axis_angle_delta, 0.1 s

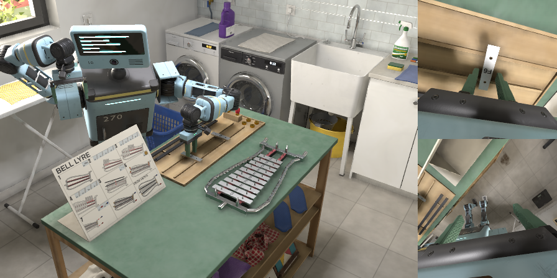R 361 -238 385, 0 0 -100, 0 -100 0, 110. L 421 252 48, 0 -1 -100, 53 -85 1, 38. Base. Camera 2046 -290 1145, -80 31 -51, 36 93 0

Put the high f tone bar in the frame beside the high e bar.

right position: 0.0 0.0 0.0
left position: 0.1 0.1 -1.3; rotation: 0.40 -0.80 -0.44 0.1
